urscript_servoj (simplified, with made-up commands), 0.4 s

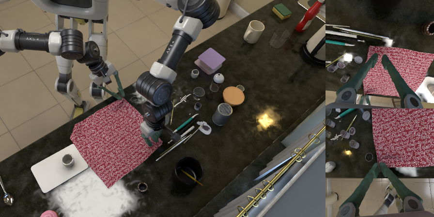R joints 96 -17 -91 85 -60 -30 -47, 389 292 28, 14 51 -85, 73 -63 -26, 1. L joints -41 139 39 87 -57 19 0, 596 450 61, 0 1 -100, 72 -69 -1, 12. Torso joints 487. Camera 1054 414 1065, -52 6 -85, -8 99 12
right: servoj([1.6756, -0.2956, -1.5958, 1.4790, -1.0439, -0.5204, -0.8130])
right: rq_move(252)
left: servoj([-0.7208, 2.4222, 0.6873, 1.5237, -0.9915, 0.3253, -0.0032])
left: rq_move(229)
set_torso([0.487])

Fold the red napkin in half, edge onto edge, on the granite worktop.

right: servoj([1.6754, -0.2946, -1.5955, 1.4785, -1.0430, -0.5189, -0.8144])
right: rq_move(255)
left: servoj([-0.7163, 2.3373, 0.6385, 1.5584, -0.9557, 0.2949, -0.0651])
left: rq_move(184)
